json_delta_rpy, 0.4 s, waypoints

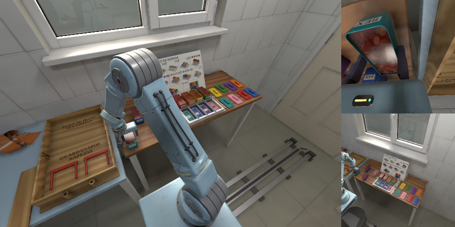R 481 186 49, -1 0 -100, 0 100 0, 64. Base. Camera 11 147 661, 61 -32 -72, -46 -89 0

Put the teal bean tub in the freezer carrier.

{"arm": {"position": {"x": 0.1, "y": 0.4, "z": -0.1}, "rotation": {"roll": 0.0, "pitch": 0.1, "yaw": 0.0}, "grip": 0.60}, "base": {"forward": 0.0, "left": -0.1, "turn_left": 0.0}}
